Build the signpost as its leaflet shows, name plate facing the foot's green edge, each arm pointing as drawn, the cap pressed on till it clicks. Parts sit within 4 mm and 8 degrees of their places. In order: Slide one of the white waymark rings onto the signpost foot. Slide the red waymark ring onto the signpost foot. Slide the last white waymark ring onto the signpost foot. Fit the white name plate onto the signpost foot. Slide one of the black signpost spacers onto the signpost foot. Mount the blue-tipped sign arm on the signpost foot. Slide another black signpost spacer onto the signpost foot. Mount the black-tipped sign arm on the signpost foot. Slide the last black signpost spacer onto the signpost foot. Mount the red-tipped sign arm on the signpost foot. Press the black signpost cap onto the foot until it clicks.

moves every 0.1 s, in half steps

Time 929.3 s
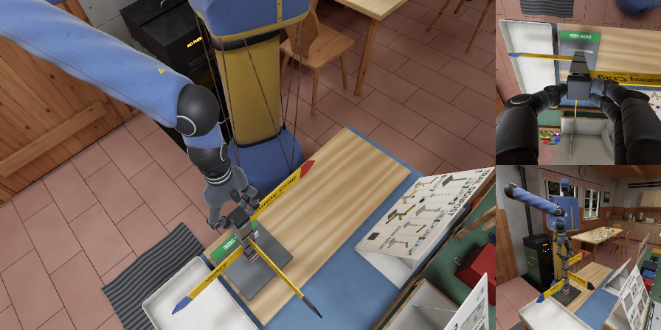C558 R472687332511599488574500567037t500471676i515530677m485529678e372561392

R497526502
R498522501
R499518503
R497516504
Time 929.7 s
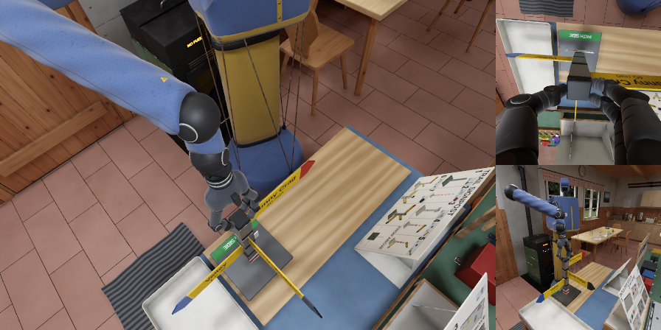C558 R472690332511599488574500567037t500471676i515530677m485529678e372563391

R497518502
hold
hold
R497510502
R497504502
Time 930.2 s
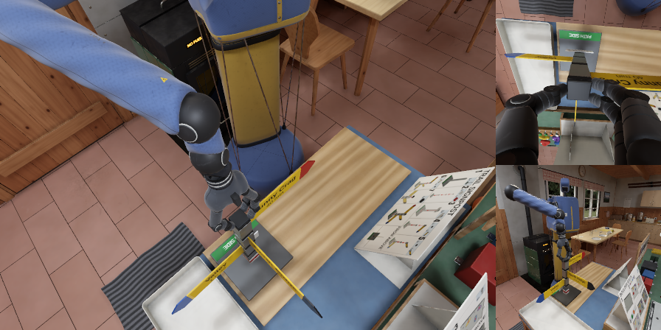C558 R472690332511599488574500567037t500471675i515530677m485529678e372564391

R497500502
R495494503
hold
hold
